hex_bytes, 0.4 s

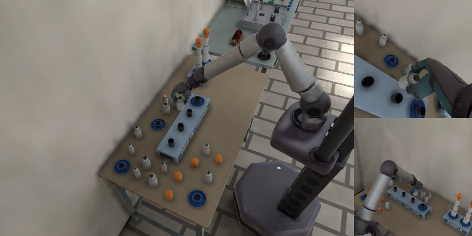R -35 969 930, 0 100 0, -90 0 43, 32, tips 15 23 124, 25 70 125, 8 69 125, -11 43 56, -22 42 51. Base. Camera 1884, -4 77 64, 100 6 0

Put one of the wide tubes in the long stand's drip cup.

40A6847C18177F6964D0F800800800800800800800800800800800800800800800800800800
